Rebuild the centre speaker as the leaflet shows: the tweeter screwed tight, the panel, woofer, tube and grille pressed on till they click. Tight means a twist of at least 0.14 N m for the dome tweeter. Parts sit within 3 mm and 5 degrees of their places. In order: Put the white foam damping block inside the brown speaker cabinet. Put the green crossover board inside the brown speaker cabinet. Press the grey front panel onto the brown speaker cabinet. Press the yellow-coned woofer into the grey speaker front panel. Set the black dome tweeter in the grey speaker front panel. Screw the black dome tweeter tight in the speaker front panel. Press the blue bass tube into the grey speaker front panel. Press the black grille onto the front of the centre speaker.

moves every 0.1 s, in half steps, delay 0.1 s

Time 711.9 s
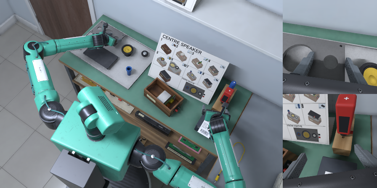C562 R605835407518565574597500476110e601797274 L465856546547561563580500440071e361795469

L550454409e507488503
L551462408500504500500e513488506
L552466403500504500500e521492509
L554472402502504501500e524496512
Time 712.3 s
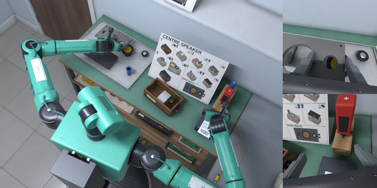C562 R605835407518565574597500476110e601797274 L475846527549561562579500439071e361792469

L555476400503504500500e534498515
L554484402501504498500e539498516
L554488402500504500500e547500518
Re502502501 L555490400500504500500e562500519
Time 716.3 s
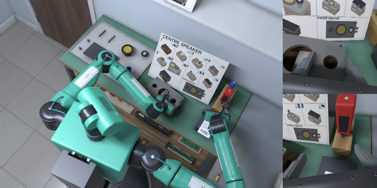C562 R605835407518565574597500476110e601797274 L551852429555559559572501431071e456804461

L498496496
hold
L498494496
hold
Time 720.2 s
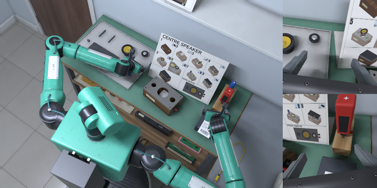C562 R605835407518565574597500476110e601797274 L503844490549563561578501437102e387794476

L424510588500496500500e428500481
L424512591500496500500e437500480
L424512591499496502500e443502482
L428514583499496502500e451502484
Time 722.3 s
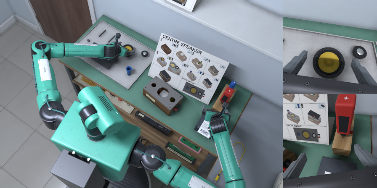C562 R605835407518565574597500476110e601796274 L483858527546564562580501440102e369799472

L502514501e510506503
hold
hold
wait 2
L497500500500500500493
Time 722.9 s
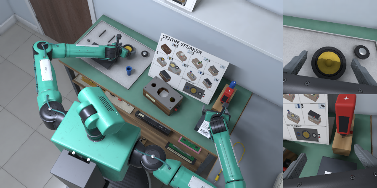C562 R605835407518565574597500476110e601797274 L484861527546564562580500441102e371800473

hold
L498498499500500500493
hold
L498498499501500498493
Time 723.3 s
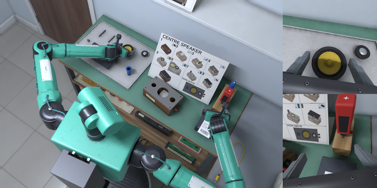C562 R605835407518565574597500476110e601797274 L484861527546564562580501441089e371800473

L498498499
L498498499500500500493
hold
L498498499500500500493
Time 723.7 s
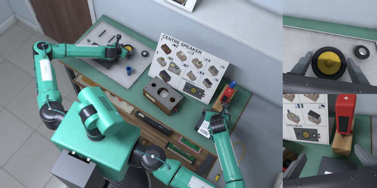C562 R605835407518565574597500476110e601797274 L484861527546563562580500440078e371800473

hold
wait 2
L498474499
L501448493
L512428469500502500500e499462502
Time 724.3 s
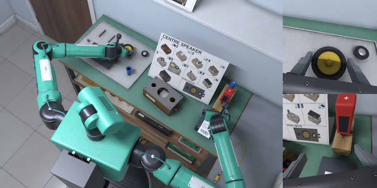C562 R605835407518565574597500476110e601797274 L484858527546563562580501441078e371800473

L526428439500506500500e506462502
L537432416501508498500e510470503
L540442409501508498500e519476505
L541452405500508500500e525480507
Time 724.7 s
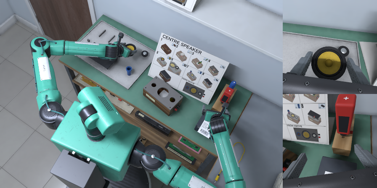C562 R605835407518565574597500476110e601797273 L489844514548563561578501437078e371792473

L542458403500508500500e534482509
L545464400498508499500e538486510
L546470398500508497500e545486511
L544476397500508500500
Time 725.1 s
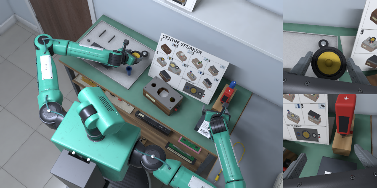C562 R605835407518565574597500476110e601797274 L498837494552564557574500433078e377788474

L546480396500508500500
L546486396500508500500
L546490396501510498500e575496509
L544494394501510498500e579494507
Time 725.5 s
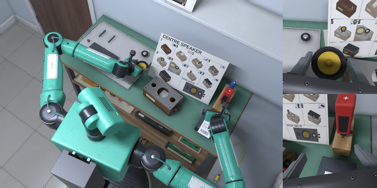C562 R605835407518565574597500476110e601798274 L508833472555564555570500429078e390787477

L544498394500508500500e590496503
L544502394500508500500e595506500
L544504394500508500500e599506495
L543506396500508500500e601508489
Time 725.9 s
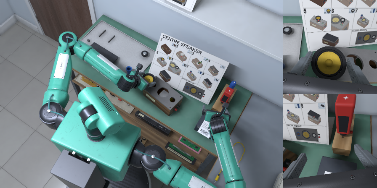C562 R605835407518565574597500476110e601797274 L517834450558563551566501425078e409786477

L541510402500508500500e597510485
L525506438e560508489
L507500475500502497500e522502495
Le500502500
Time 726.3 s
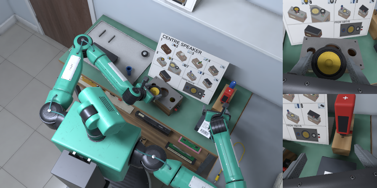C562 R606835407518565574597500476110e601797274 L524836434560564549563501422078e427788474

hold
L500498503500500500490
L518502512
L540504524
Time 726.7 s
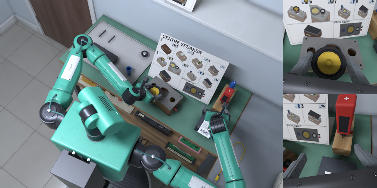C562 R605835407518565574597500476110e601796274 L524836435560563548563500422078e427788474

L550506530
L547508531
L535516523
L521526515e514514496
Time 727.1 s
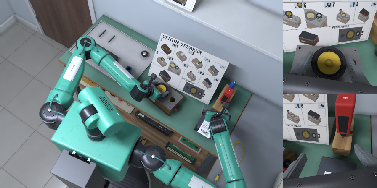C562 R606835407518565574597500476110e601796274 L535838441560564548563500422078e431790473

L509536505e508520499
L501540498e507524498
L497538497
L496534499
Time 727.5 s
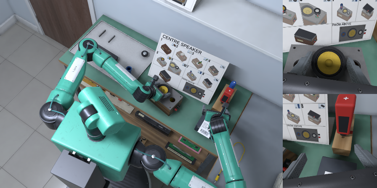C562 R605835407518565574597500476110e601796274 L537846442560563548563500422078e433794473

L497524500
L496518502
L494512501
hold
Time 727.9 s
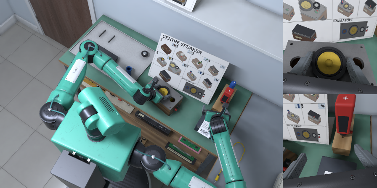C562 R605835406518564574597500476110e601797274 L538850442561562549562500422078e433798473

hold
L494502501
L494494501
hold
hold
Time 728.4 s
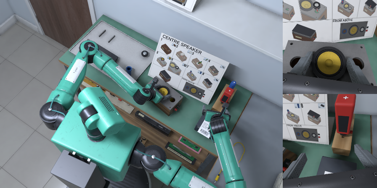C562 R606835407518565574597500476110e601797274 L538850442561563548563500422078e433798473

hold
hold
L496494502500500500515
hold
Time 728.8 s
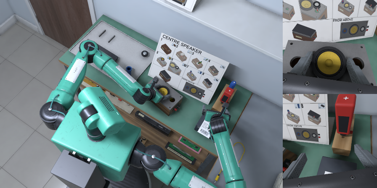C562 R605835407518565574597500476110e601797274 L537850442560564548562500422078e433798473

hold
hold
hold
hold
L483474517496500505493
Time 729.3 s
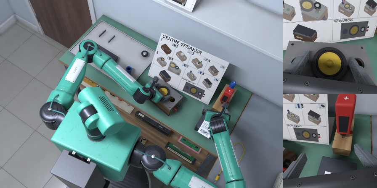C562 R605835407518565574597500476110e601797274 L537850442560564548562500422093e432798473

L466452542491502511473e447450514
L449448569486502517500e425436517
L438460583484502520500
L436468592482502522500
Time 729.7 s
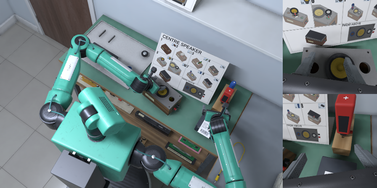C562 R605835407518565574597500476110e601797274 L530842453554572543562500421066e423790475

L437476593482504522500
L439478595482504522500
L439480595482502522500e444476499
L442484597482502522500
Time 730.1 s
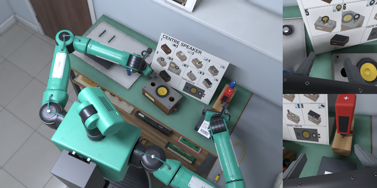C562 R605835407518565574597500476110e601797274 L518837473543584532560500420066e406783477

L445490600482502522500
L448498602484502523500
L454504602484502523500
L463516604484504523500
